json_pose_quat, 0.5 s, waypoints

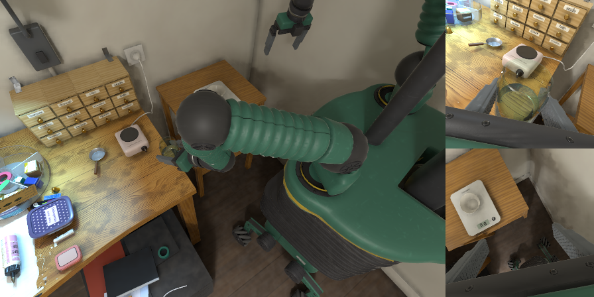R 480 -136 1045, 25 -11 -96, -39 -92 0, 110. L 496 403 860, 83 25 -50, 30 -96 0, 64. Base. Camera 6 598 1580, 42 -40 -82, -67 -75 2
{"right": {"position": [0.480, -0.136, 1.045], "rotation": [0.028, 0.971, -0.196, 0.134], "gripper": 0.110}, "left": {"position": [0.496, 0.403, 0.860], "rotation": [0.073, -0.856, -0.130, -0.494], "gripper": 0.064}, "base": [0.000, 0.000, 0.000]}

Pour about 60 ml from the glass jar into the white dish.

{"right": {"position": [0.479, -0.136, 1.045]}, "left": {"position": [0.568, 0.296, 0.866], "rotation": [0.019, -0.865, -0.020, -0.501], "gripper": 0.054}}
